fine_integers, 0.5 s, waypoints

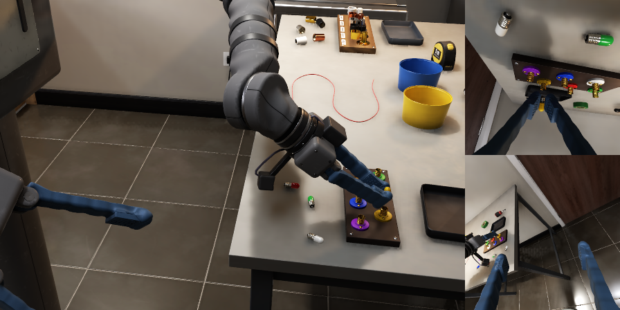R 438 -369 171, 75 28 -60, 1 -91 -42, 124. L 705 4 58, 77 15 -62, -16 99 4, 9. Camera 624 -707 547, -18 83 -53, 98 22 1
43785,-36922,17124,-24909,2372,-11307,12400,70459,423,5813,-1571,22339,1260,851

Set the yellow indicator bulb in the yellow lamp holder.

43783,-36929,17126,-24910,2372,-11308,12400,70458,409,4355,-1733,22409,1198,821
